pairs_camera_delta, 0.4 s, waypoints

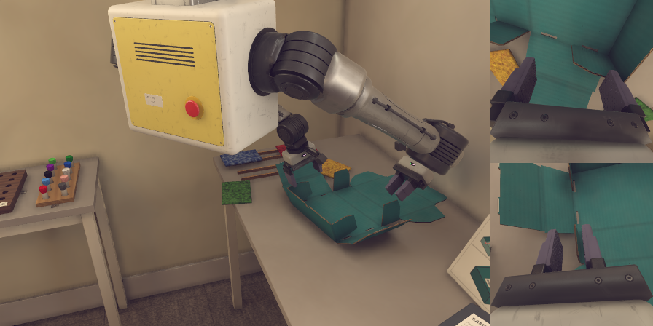R 435 82 1268, -68 73 -4, -45 -37 82, 30. L 194 37 1419, 28 81 52, -85 46 -25, 90. Base. Camera 1565, -6 -90 -44

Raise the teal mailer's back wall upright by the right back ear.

R: position x=+17 y=-4 z=+4 rotation rx=+0.3 ry=+1.2 rz=+0.4 | L: position x=+1 y=+1 z=+1 rotation rx=+0.2 ry=+0.1 rz=-0.3 grip=-1 | base forward=+0 left=+0 turn_left=+0.0
